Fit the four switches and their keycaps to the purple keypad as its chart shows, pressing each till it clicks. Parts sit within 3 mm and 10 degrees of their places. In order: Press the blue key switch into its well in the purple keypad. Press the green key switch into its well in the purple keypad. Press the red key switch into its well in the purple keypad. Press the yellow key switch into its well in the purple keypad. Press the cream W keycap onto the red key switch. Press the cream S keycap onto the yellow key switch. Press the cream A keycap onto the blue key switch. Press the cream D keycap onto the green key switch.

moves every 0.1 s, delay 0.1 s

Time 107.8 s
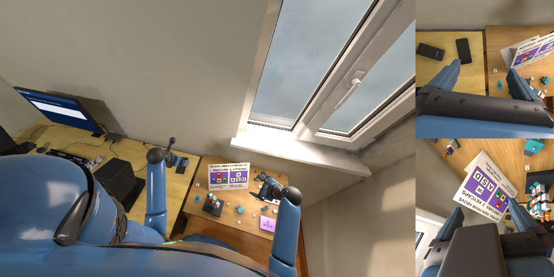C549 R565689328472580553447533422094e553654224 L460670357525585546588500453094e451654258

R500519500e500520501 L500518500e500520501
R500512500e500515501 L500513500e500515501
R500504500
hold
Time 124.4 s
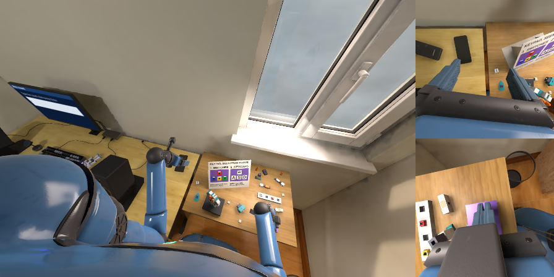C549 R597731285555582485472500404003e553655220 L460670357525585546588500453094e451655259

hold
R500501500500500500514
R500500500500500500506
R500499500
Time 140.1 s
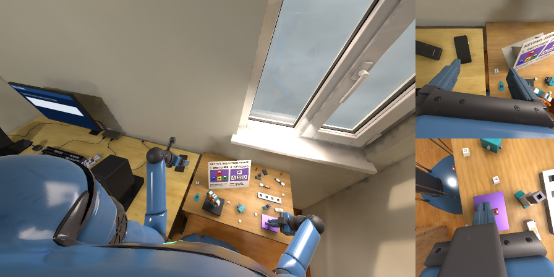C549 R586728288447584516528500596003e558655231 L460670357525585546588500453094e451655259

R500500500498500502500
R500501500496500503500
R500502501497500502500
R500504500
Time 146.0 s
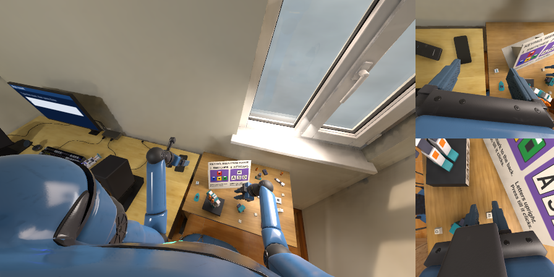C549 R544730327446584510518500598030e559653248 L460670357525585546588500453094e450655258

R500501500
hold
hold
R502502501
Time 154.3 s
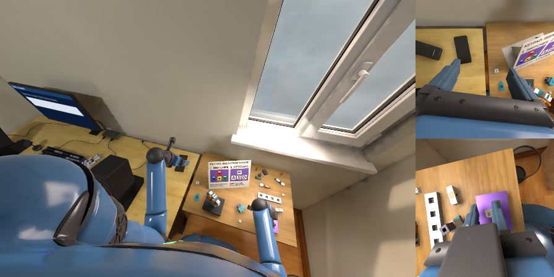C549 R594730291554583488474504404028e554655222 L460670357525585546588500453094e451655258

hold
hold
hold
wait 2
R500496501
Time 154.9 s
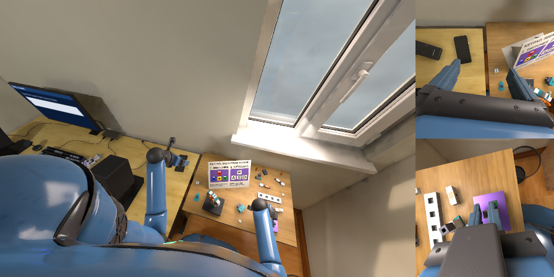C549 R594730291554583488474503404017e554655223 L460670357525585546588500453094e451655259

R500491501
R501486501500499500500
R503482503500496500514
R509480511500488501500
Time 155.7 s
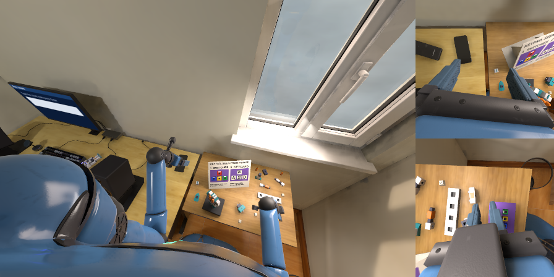C549 R600719299553585505505503400029e552655219 L460670357525585546588500453094e451655259

R522498530498466502500
R521500529498467502500
R520501528499468502500
R520502527498468501500
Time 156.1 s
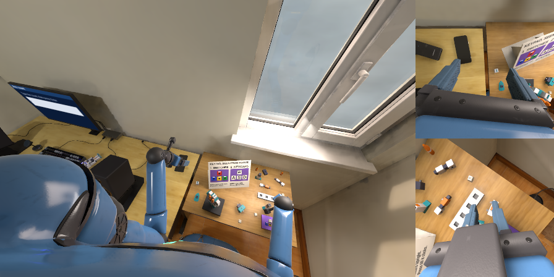C549 R610717313541587528554502416030e553655225 L460670357525585546588500453094e451655259

R520504527498468500500
R519507527498467500500
R519510527497467500500
R517514524497470500500
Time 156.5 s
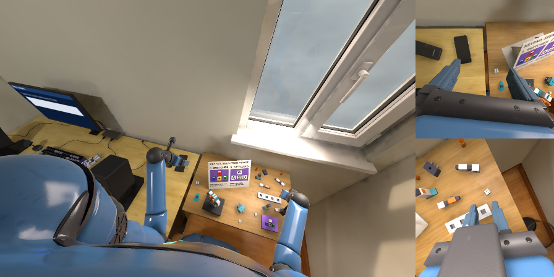C549 R619719325522588541588501452030e560655237 L460670357525585546588500453094e451655259

R514517519498476500500
R509518511499485500500
R504516505499492500500
R501512501
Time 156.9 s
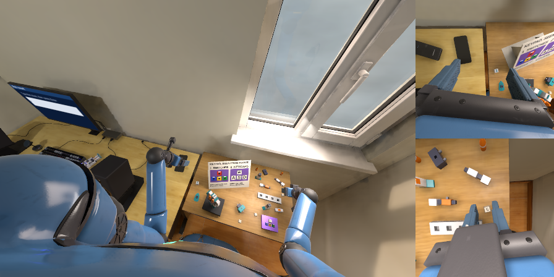C549 R625727333506590544599500486030e572651249 L460670357525585546588500453094e450655258

R500508500
R499504500
hold
R500500499
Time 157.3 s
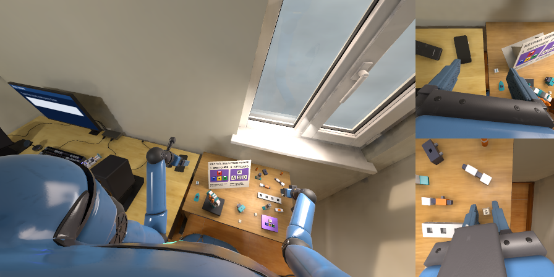C549 R626731334505590543599500489030e574650252 L460670357525585546588500453094e451655259

hold
R500500500
R499504500500498500500
R499508500500497500500
R500510500
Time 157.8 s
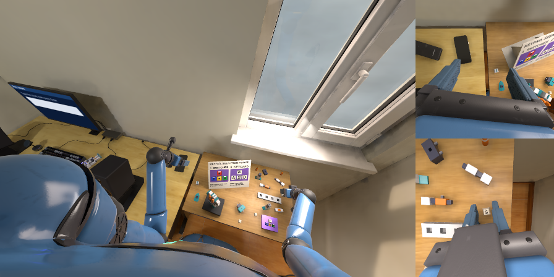C549 R626732334504590543599500490030e575650252 L460670357525585546588500453094e451655259

R500510501
R500507500
R500505500
hold
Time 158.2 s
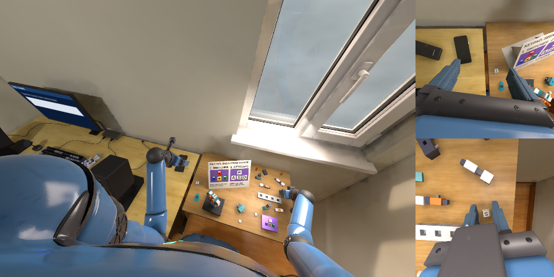C549 R625736334504590543600500491030e576649254 L460670357525585546588500453094e450655258

hold
hold
R500500500500500500480
hold
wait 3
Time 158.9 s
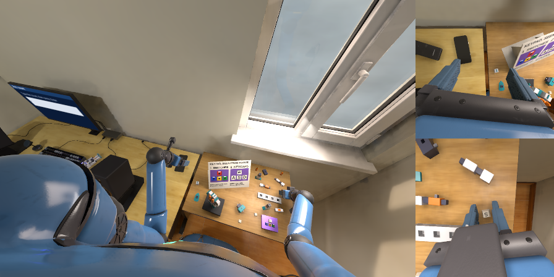C549 R625737334504590543600500491030e577648254 L460670357525585546588500453094e450655258

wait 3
R500500500500500500495
hold
hold
R500496499
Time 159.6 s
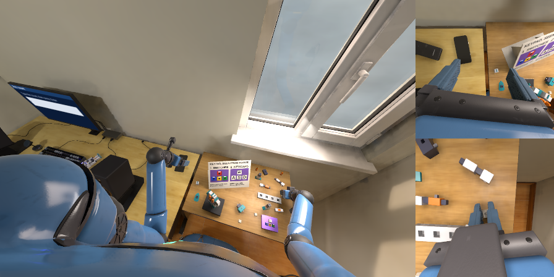C549 R626737334504590543600500491014e577648254 L460670357525585546588500453094e451655258

R500491499
R499485499500501500500
R498482498500504500500
R497482495500512500500
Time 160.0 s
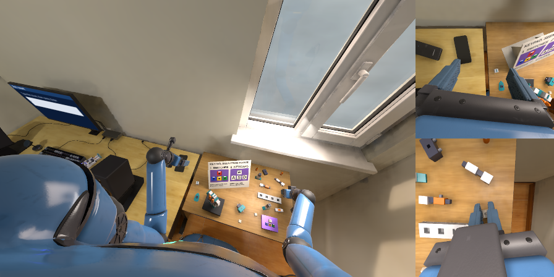C549 R625732334504590543599500490014e575649252 L460670357525585546588500453094e450655258

R495484491500520500500
R492487487500527500500
R490489484500532500500
R490492483500534499500
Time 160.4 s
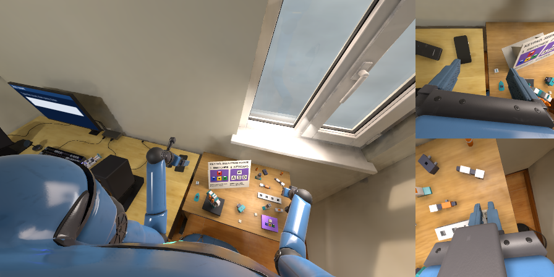C549 R623725329519590539590500457014e567653245 L460670357525585546588500453094e450655258

R491494482500534500500
R490496481501535500500
R489497481501537500500
R488498480500537500500
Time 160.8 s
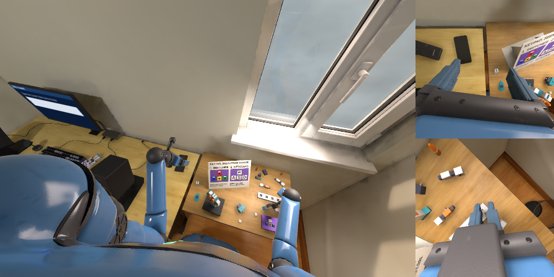C549 R618723321537590524555500417014e560654238 L460670357525585546588500453094e451655259

R488499480500537500500
R487500479500538501500
R486500479500538501500
R486500479500538500500
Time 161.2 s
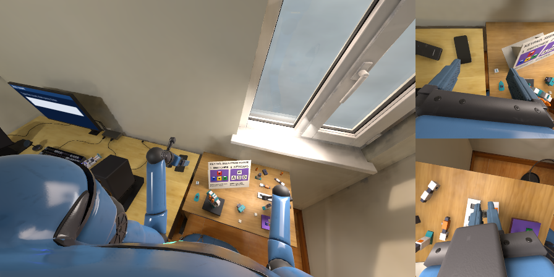C549 R612722311544590501501500400014e558655238 L460670357525585546588500453094e451655259

R486500480500538500500
R485501480500537501500
R484501479500537501500
R484501480500538500500
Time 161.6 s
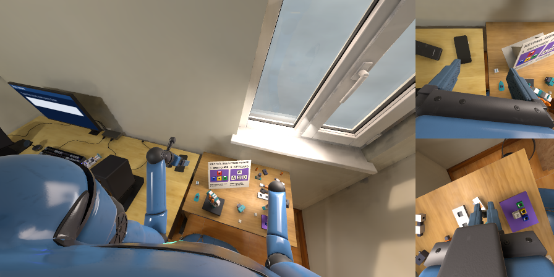C549 R606723302537590477446500416014e559654241 L460670357525585546588500453094e451655258

R483501480500538500500
R483501481500537500500
R483502481500537501500
R482503482500537501500
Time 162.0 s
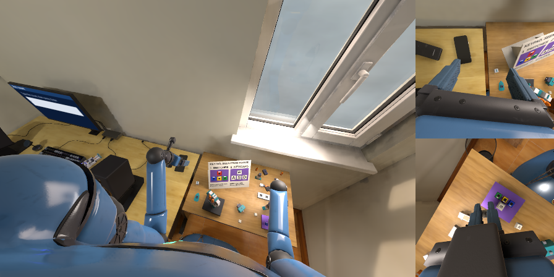C549 R598723293518590460409501459014e560654243 L460670357525585546588500453094e451655258

R482503483500537500500
R485503485500532500500
R488504488500526500500
R491505491500519500500
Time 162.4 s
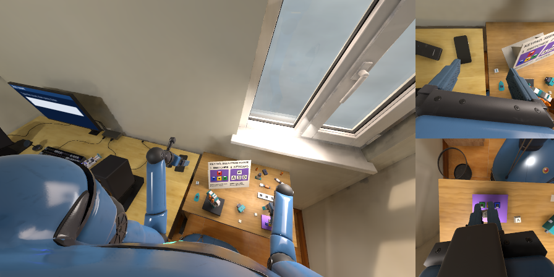C549 R591725286496590457401500510014e560654241 L460670357525585546588500453094e450655258

R493505494500513500500
R496505497500507500500
R499505499500503500500
R500504500
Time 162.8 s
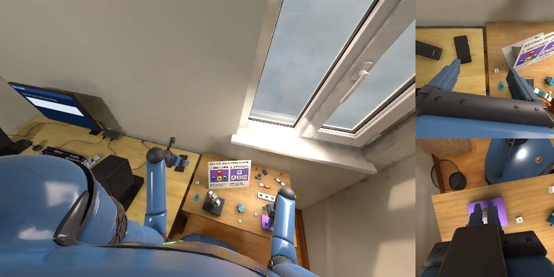C549 R589727284488590458404500527014e560654240 L460670357525585546588500453094e451655259

hold
hold
hold
R500499499500498502500
R500500498499497505500
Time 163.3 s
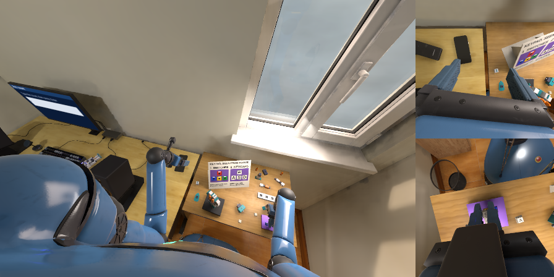C549 R589728284488590458404500528014e560654240 L460670357525585546588500453094e451655258

R500501498499497504500
R500501499
R500503500
R500504500
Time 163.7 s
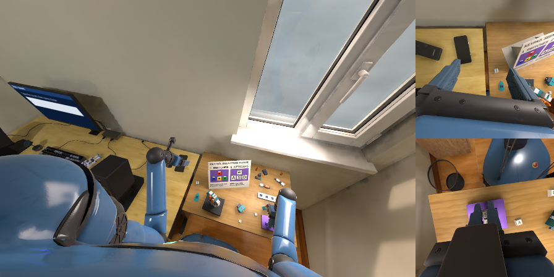C549 R588728283485589457403496524014e561654241 L460670357525585546588500453094e450655258

R500504500
R500504499
R500503500
R500503500
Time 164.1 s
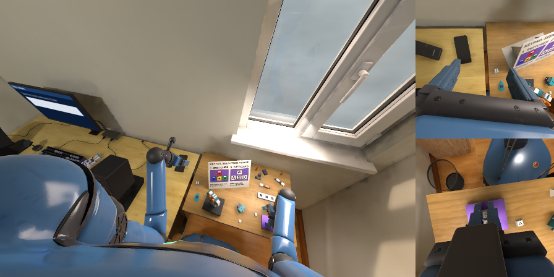C549 R589730284485589457403496524014e561654241 L460670357525585546588500453094e451655259

R500504500
R500504500
R500503500
R500503500
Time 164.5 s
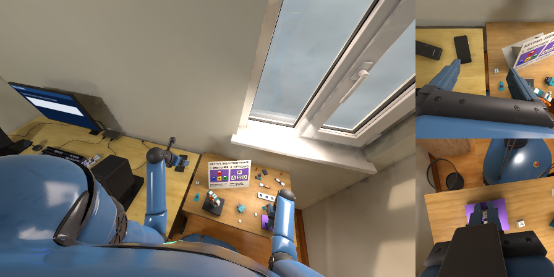C549 R589731284485589457403496524014e562654242 L460670357525585546588500453094e451655259

hold
hold
R500499499
R500495499
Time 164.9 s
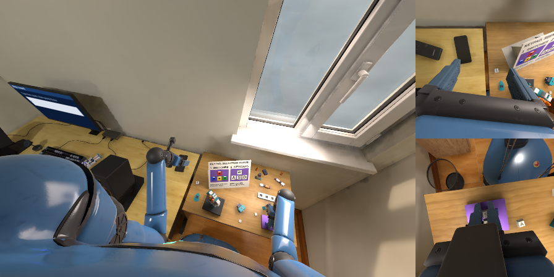C549 R589731284486589457403496524014e562654242 L460670357525585546588500453094e451655259

hold
R500498500500500500514
hold
R500498500
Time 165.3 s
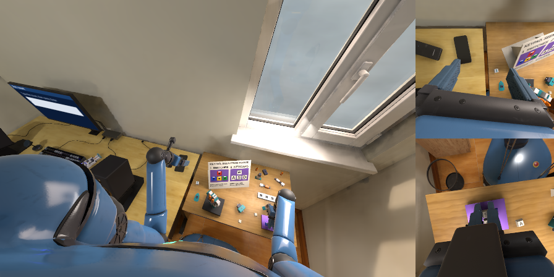C549 R589730283485589457403496524016e561654241 L460670357525585546588500453094e450655258

R500496500500500500491
R500495500
R500497500
hold
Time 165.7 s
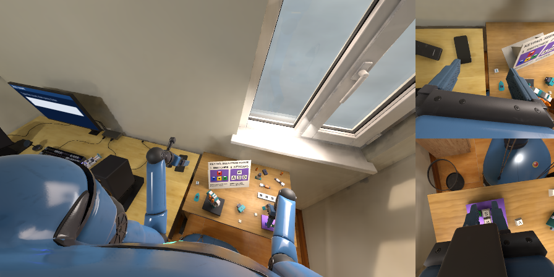C549 R589729284485589457403496524021e561654241 L460670357525585546588500453094e450655258

hold
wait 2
R500496500
R500493500
R499491501500496500500
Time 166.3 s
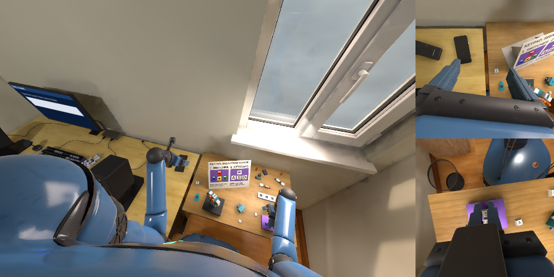C549 R589728284485589457403496524015e561654241 L460670357525585546588500453094e451655258

R498490502499491500515
R496491504499485499500
R495493506499480499500
R494494508499474500500
